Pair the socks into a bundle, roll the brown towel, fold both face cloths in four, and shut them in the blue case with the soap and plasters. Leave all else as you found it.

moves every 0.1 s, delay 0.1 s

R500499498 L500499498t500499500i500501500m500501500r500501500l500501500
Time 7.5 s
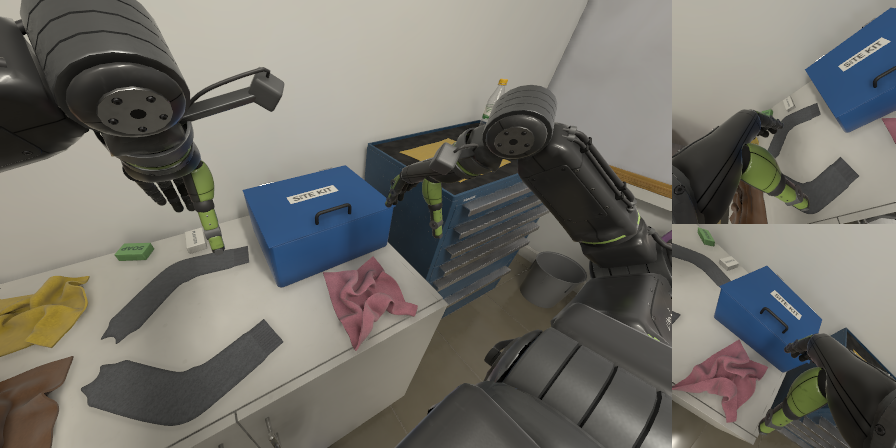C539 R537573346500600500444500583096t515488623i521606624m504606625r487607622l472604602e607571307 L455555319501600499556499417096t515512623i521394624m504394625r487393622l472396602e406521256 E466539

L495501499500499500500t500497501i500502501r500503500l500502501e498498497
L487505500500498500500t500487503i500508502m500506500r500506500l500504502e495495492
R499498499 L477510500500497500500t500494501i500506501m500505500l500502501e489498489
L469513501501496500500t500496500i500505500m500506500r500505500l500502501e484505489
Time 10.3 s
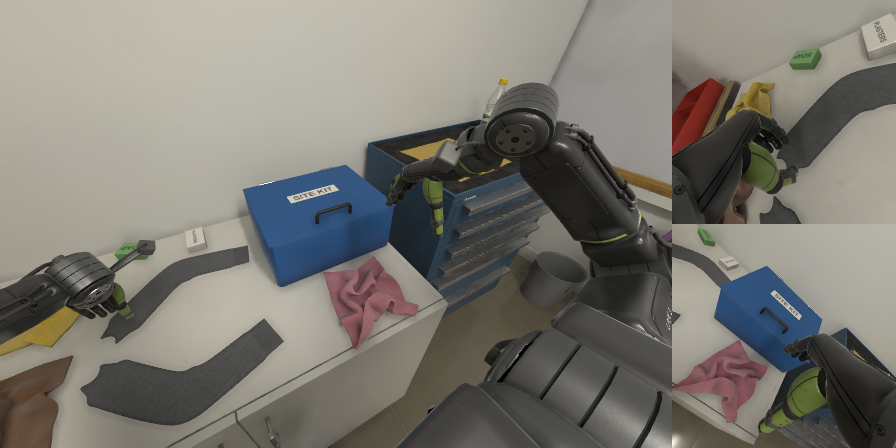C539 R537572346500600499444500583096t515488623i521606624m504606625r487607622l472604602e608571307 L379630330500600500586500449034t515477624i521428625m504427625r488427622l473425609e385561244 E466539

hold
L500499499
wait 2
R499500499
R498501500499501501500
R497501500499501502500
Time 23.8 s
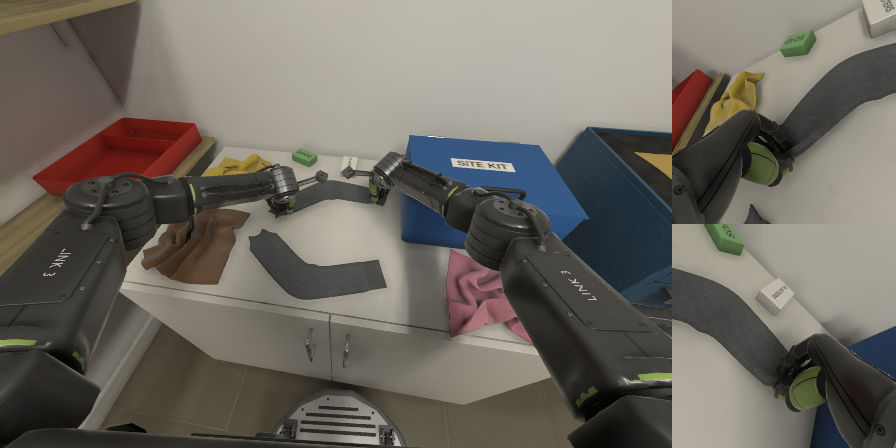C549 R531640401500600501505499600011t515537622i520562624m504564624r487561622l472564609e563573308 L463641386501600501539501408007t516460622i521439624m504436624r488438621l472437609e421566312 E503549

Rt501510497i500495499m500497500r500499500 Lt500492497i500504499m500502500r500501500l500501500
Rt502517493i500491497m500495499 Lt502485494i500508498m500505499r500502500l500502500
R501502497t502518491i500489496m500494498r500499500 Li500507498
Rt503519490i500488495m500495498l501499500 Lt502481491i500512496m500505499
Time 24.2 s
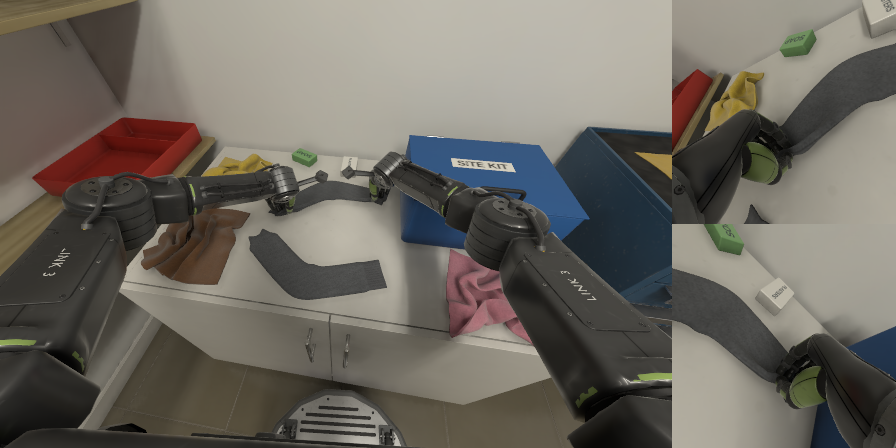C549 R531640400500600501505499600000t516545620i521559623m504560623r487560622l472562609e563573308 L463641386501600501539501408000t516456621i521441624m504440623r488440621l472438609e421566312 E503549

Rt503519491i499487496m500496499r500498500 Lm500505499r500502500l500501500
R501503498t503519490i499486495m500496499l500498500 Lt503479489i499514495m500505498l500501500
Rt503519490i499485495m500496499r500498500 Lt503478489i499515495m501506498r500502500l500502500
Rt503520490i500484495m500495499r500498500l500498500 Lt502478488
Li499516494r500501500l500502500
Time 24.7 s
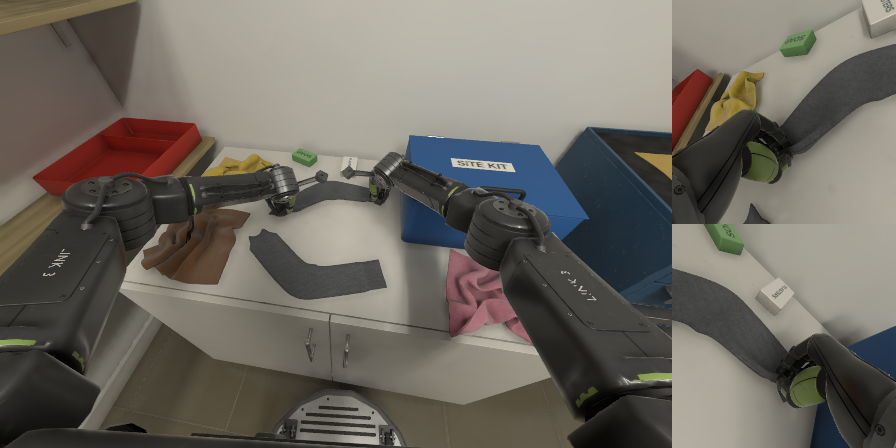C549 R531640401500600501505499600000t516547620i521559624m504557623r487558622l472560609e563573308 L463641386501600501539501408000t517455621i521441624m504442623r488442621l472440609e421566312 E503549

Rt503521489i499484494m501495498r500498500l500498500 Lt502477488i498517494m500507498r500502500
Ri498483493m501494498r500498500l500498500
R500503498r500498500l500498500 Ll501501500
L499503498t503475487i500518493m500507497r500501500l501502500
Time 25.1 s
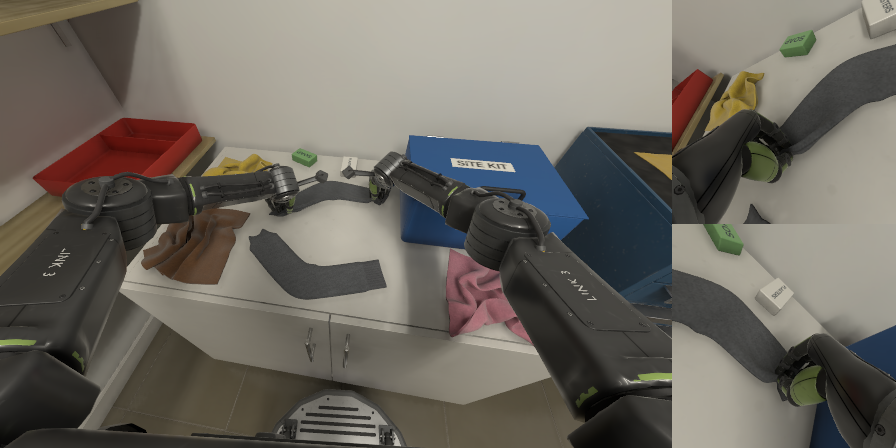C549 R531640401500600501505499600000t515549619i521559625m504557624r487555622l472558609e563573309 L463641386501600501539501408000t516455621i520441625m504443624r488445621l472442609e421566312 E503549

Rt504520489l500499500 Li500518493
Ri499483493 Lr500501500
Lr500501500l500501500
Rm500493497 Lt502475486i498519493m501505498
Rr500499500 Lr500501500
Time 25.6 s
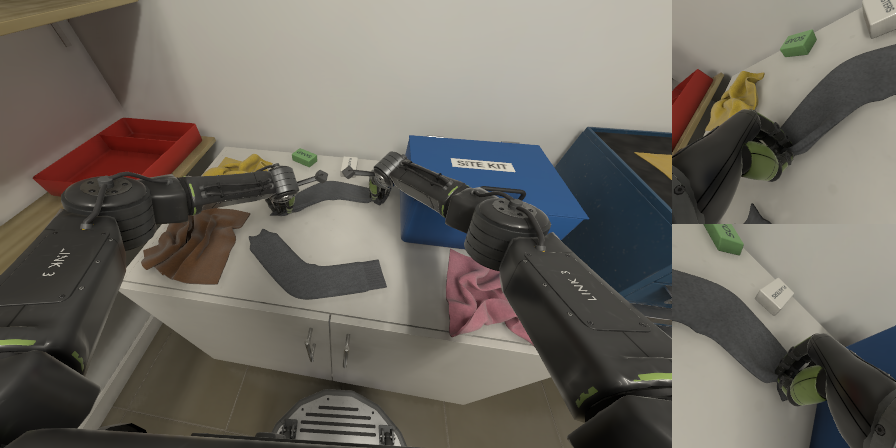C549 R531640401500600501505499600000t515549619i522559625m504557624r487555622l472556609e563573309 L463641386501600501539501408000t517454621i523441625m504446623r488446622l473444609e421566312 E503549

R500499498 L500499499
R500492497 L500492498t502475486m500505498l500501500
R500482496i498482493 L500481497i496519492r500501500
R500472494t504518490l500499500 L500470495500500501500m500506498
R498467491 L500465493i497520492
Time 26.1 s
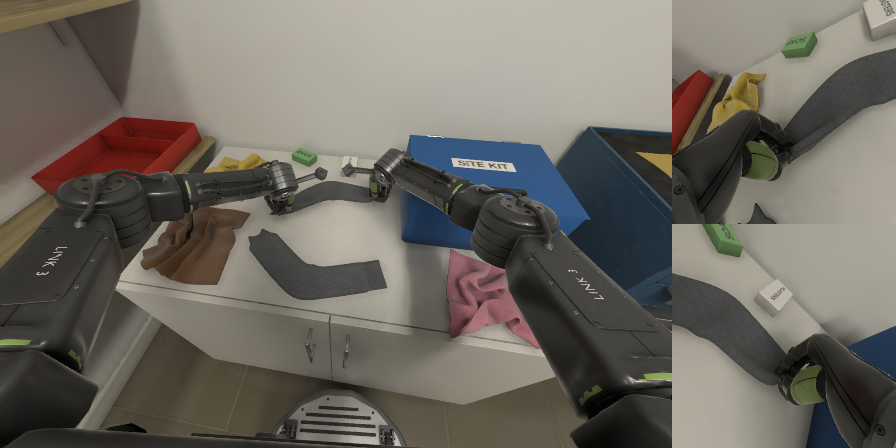C549 R531637399500600500505500600000t515551619i521558625m503557624r487554622l472556609e566571308 L463638385501600500539500408000t517453621i523441626m504446623r488447622l473445609e420564311 E503549

R498466489m501492497 L499465493
R498467487t505519490i500482493r500499500 L498466492500501500500t504475486e491480498
R497468485l500499500 L497468490499503500500r500501500l500501500
R496468480i499482492m501491496e517481498 L496468488499505500500i497521491
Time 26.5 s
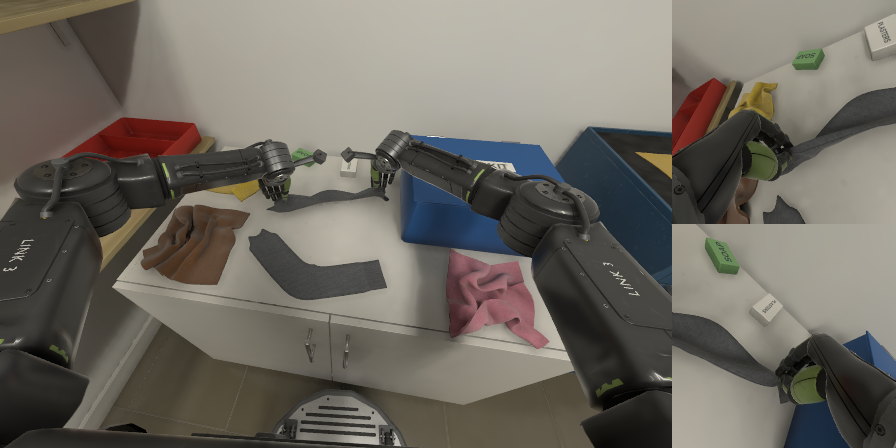C549 R530623395500600501505499600000t514551619i521558625m503557625r487553622l472555609e573565308 L463623383500600501538501408000t516453621i522441626m504446624r488447622l473445609e415556310 E503549

R495468475t504520489i497481492r500499500l500498500 L495468486500508500500m501506497
R495469470m501491496 L494469483500510500500
R495471467499500501500r500499500 L493471482499511501500
R495475466 L493475482499512501500
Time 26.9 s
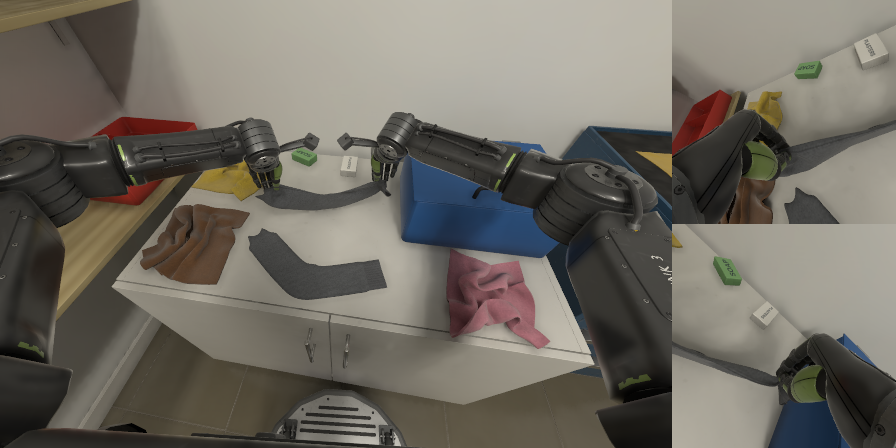C549 R528609386500600501505499600000t514552620i517556625m503557625r487552622l472554609e582556306 L460610377500600500528500404000t515453621i516440626m504446624r488448621l473446609e407549306 E503549

R494478465t505520488 L493479481499512500500
R494484464e511489495 L493483481500511500500e489497492
R494489465498500500500 L493488482500510500500e483493486
R493494466 L493493481499509500500
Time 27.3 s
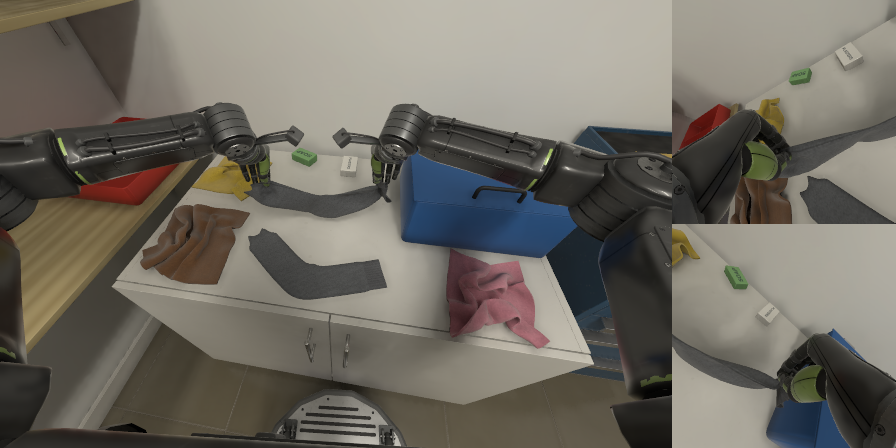C549 R525600371500600501505499600000t514552620i517557625m503557625r488552622l472553609e589552303 L457601370499600500511500401000t515453621i516440626m504446624r488448621l473446609e398546300 E503549

R493497466498500500500 L493496481498508500500
R493498466498501500500 L493497482498508500500
R493498465498502501500 L493498482498507500500
R491498464497503501500e500497500 L493498481498506501500
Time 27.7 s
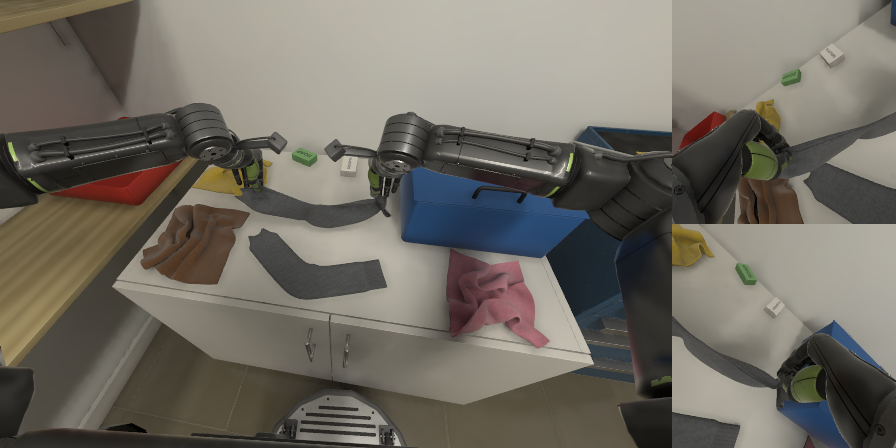C549 R522598356500600499506501600000t514552620i517557626m503557625r488552622l472553609e593551302 L454599362499600498498498400000t515453621i516440626m504446624r488448621l473446609e391544294 E503549

R491499463497504500500e496496502 L493498480498506501500
R491499463497504500500e493496503 L493498480497506500500
R491499462496505501500 L493498480496506500500
R492499463496505501500 L493498481496506500500
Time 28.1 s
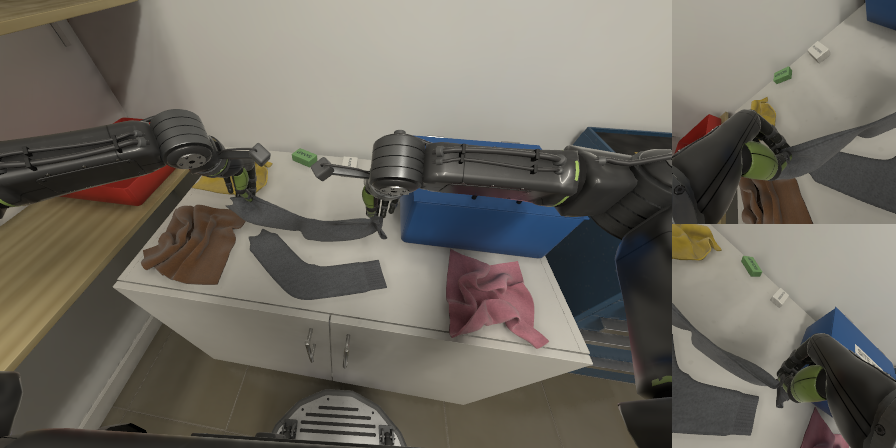C549 R518598341499600495511505599000t514552620i517557626m503557625r488552622l472553609e592550302 L451599354498600495489495401000t516453621i516439626m504446624r488448621l473446609e386544288 E503549

R492498467497504500500 L494498483497505501500
R493499473497504500500 L496499486498503501500
R496499480497503500500 L497499489498502500500
R498500487 L498499493
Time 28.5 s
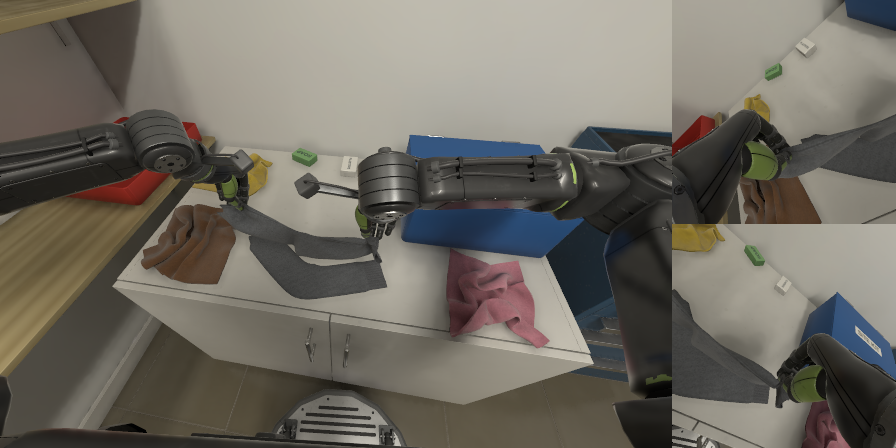C549 R515598327498600491518509598000t514552620i517557626m503557625r488552622l472553609e588549304 L448598347497600491482491402000t516453621i516439626m504446624r488448621l473446609e382545283 E503549

L500499496499501500500
hold
hold
hold
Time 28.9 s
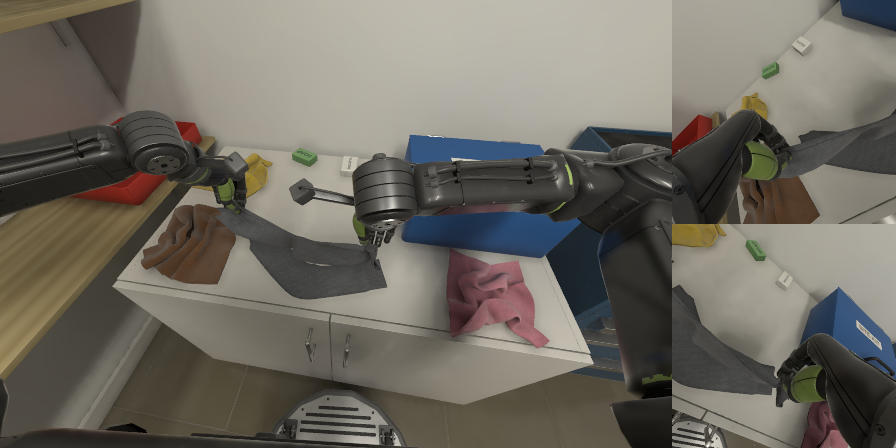C549 R514598324498599490519511598000t514552620i517557626m503557625r488552622l472553609e587550305 L447598345497599489480489403000t516453621i516439626m504446624r488448621l473446609e381545282 E503549

hold
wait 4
R500499494499503501500e496498501 L501499496499502501500
R498500487497506501500e495490502 L500499491497505501500
R497501481495508502500e492486502 L499501487496507501500
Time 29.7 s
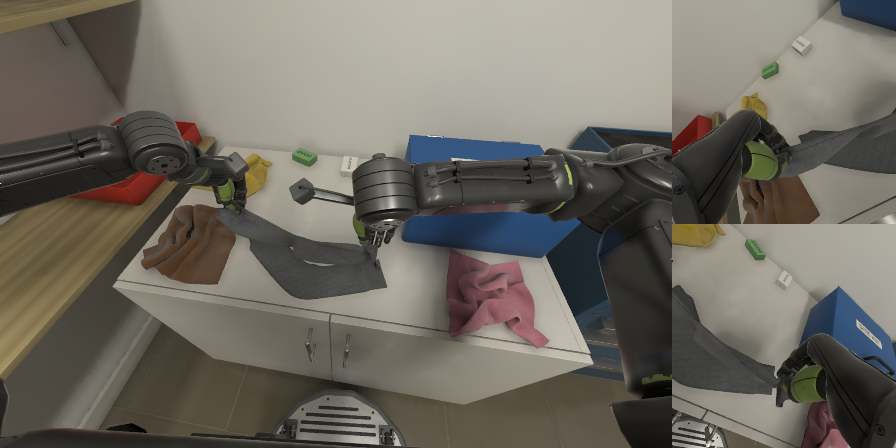C549 R514599323498599489521511597000t514552620i517557626m503557625r488552622l472553609e587550305 L447599344497599489479488403000t516453621i516439626m504446624r488448621l473446609e381545282 E503549

R496503477494509502500e491486502 L498503483494508501500
R496503476493507502500e492489502 L498503482493508502500
R497507476492505502500e496499502 L498506481492506503500
R497511477492503503500e497506501 L498510480492503503500
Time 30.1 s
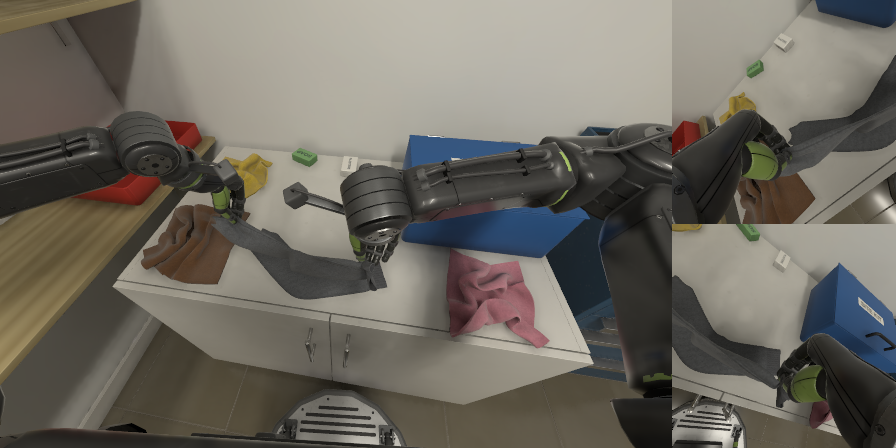C549 R512600314493598481531520593000t514552620i517557626m503557625r488552622l472553609e584544306 L446600338493598481469480407000t516453621i516440626m504446624r488448621l473446609e380545280 E503549

R498516478491502503500 L499516480492501503500e499503499
R500519482493500503500 L499519483493500502500
R501521490495500502500 L501520490495500502500
R503523502497500501500 L503523501
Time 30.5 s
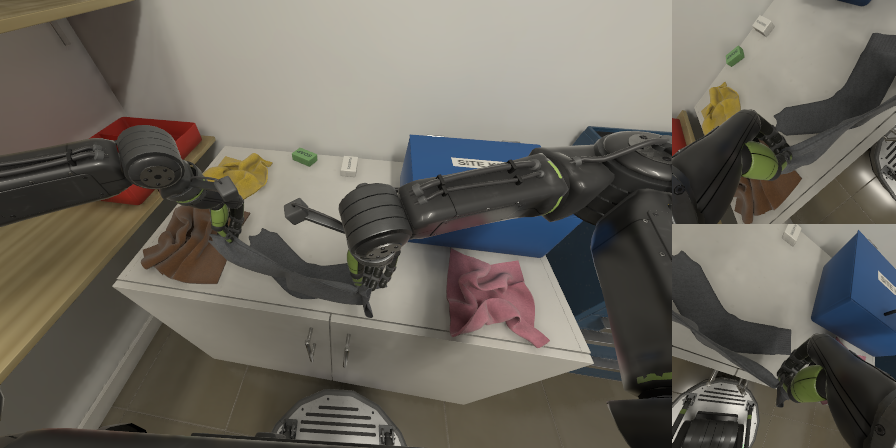C549 R511606305489595470533532589000t514552620i517557626m503557625r488552622l472553609e584548306 L445606330489595471467469411000t516453621i516440626m504446624r488448621l473446609e379546280 E503549

R505521512 L506522513
R507520517 L507521518
R508519519 L507518519
R508518520 L507516519
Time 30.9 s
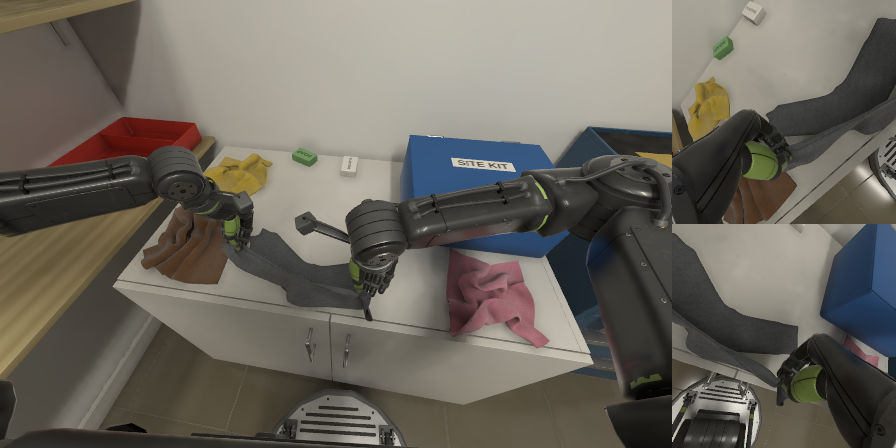C549 R512616309488594467533535588000t514552620i517557626m503557625r488552622l472553609e586554305 L447616334488594468468466412000t516453621i516440626m504446624r488448621l473446609e383549285 E503549

R507517519e505513497 L507516519
R507516520e504513497 L508516520e513505517
R508515521e503511497 L508515521e515504517
R508515521 L508514521e516504517
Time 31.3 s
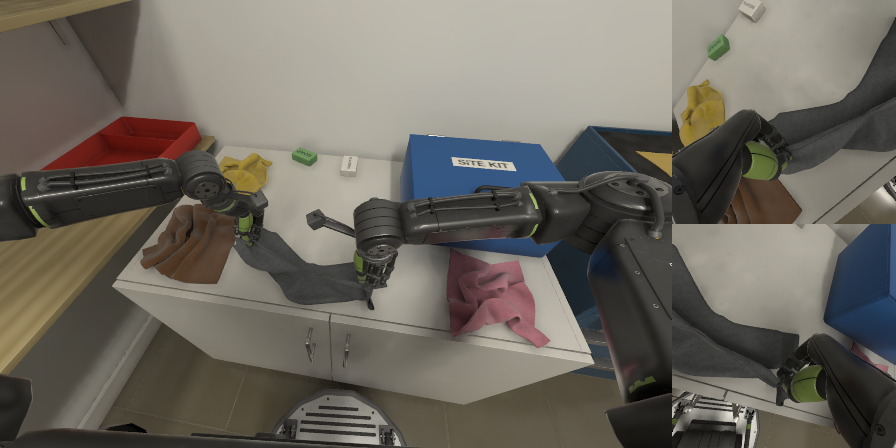C549 R515623318488594467533535588000t514552620i517558626m503557625r488552622l472553609e588559304 L450623342488594468468466412000t516453621i516440626m504446624r488448621l473446609e388552291 E503549

R508516520 L508516520500500500500
R508515520 L508514520
R508514520 L508514520
R507513518 L507513519
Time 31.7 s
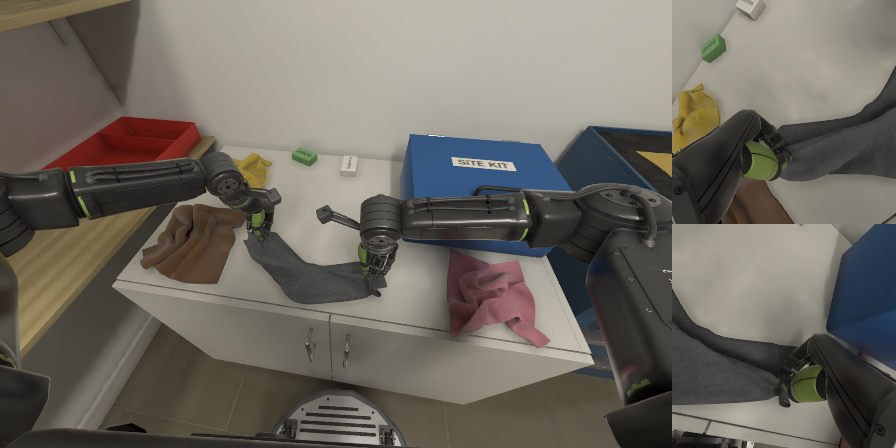C549 R518630327487594467533535588000t514552620i517558626m503557625r488552622l472553609e590563303 L453630352488594468468465412000t516453621i516440626m504446624r488448621l473446609e395554298 E503549

R506511517 L506510516
R505508512 L505507512
R503505507 L503505508
R502502503 L502502503
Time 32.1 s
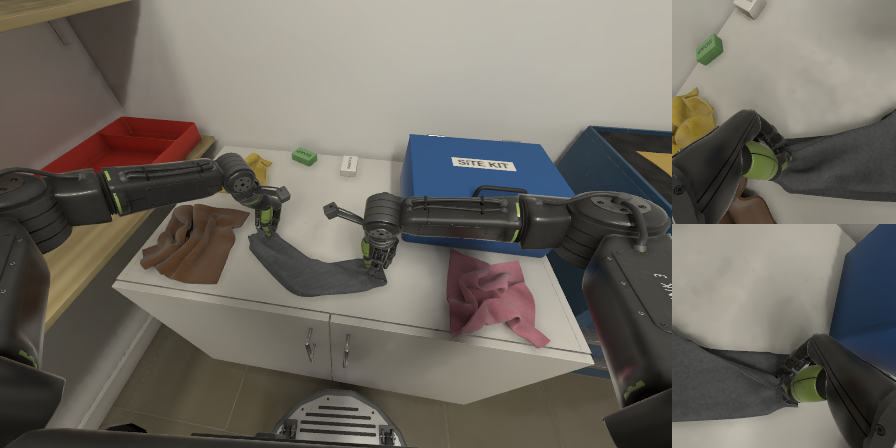C549 R520636334487594467533535588000t514552620i517558626m503557625r488552622l472553609e589565302 L455635359488594468468466412000t516453621i516440626m504446624r488448621l473446609e401557302 E503549

hold
hold
hold
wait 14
R501499502
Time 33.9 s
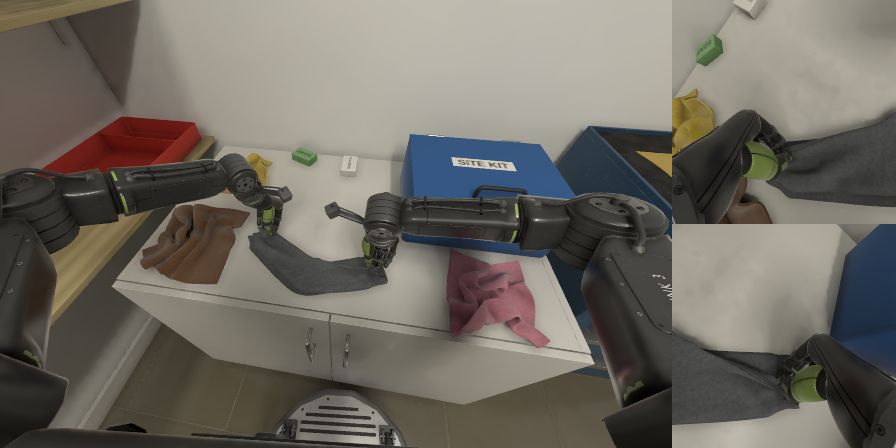C549 R521636336487594468533535588000t514552620i517558626m503557625r488552622l472553609e589566302 L455636360488594468468466412000t516453621i516440626m504446624r488448621l473446609e402558303 E503549

R502499505
R503500506
R503500506
hold
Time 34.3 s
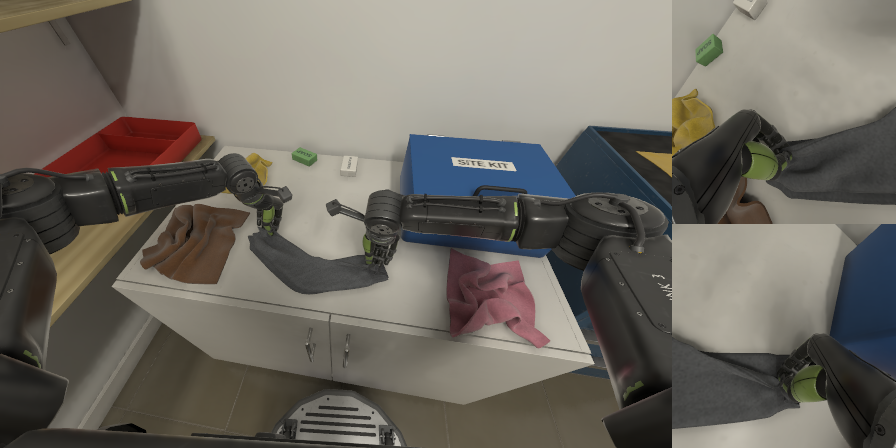C549 R521637338487594468533535588000t514552620i517558626m503557625r488552622l472553609e589566302 L455636360488594468468466412000t516453621i516440626m504446624r488448621l473446609e402558303 E503549

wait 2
Rt504517491i502482492m501491496r500501500l500501500 Lt503478489i503521492m500505498r500499500l500499500
Rt503502498i503490496m501497498r500505500l500505500 Lt501492496i503513495m500500499r499495500l500495500
Rt501486504i503500499m501503500r500508500l500508500 L500498500t499509502i503503499m500494501r500492500l500492500
Rt501480505i502504500m501505500r500508500l500509500 Lt498515503i503498499m500492501r500492500l500494500
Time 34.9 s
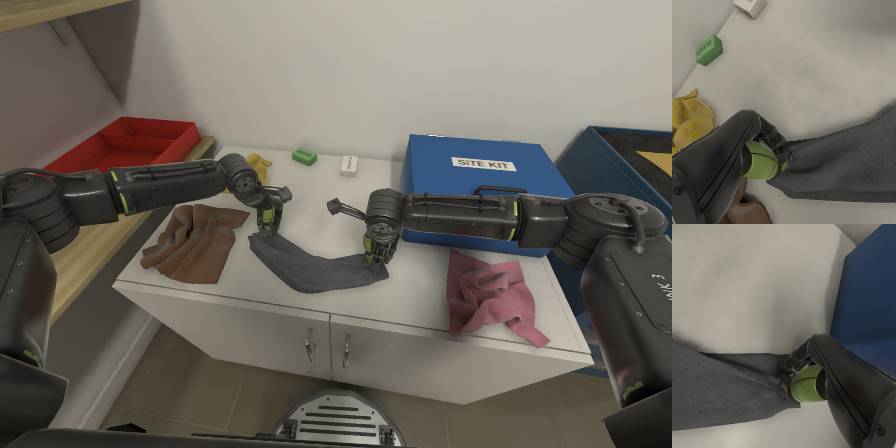C549 R522637339487594468533535588000t514552620i518558625m503557625r488553622l472555609e589566302 L455636360488594468468466412000t517453622i518439626m504445624r488447621l473445609e402558303 E503549

Rt500478505i501506500m501506500r500507500l500507500 Lt498517503i503497500m500492502r500493500l500493500
Rt500488502i501504500m500503500r500504500 Lt499511501i502496500m500497500r500496500
Rt500497500 Lt500503500
hold
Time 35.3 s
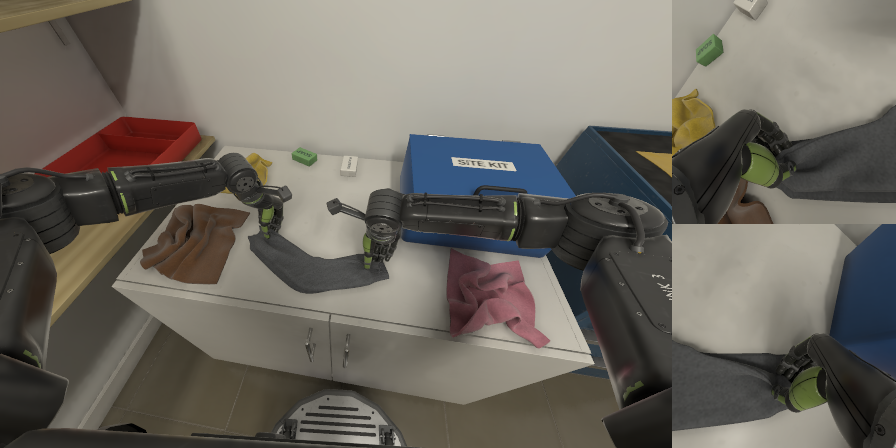C549 R522637338487594468533535588017t515530625i521562625m504563625r488562622l472564609e589566302 L455636360488594468468466412017t515470624i521438625m504437625r487438621l472436609e402558303 E503549

R501497500t500494500i500507500m500507500r500507500l501507500 L501498499t500506500i499493500m500493500r500493500l500493500
R501495501 L501495501t500506500
R501492502t500492500i500509500m500508500r500508500l500509500 L501492501t500508500i500492500m500491500r500492500l500492500
R501491503501499499500t500495500r500505500l500505500 L501491501
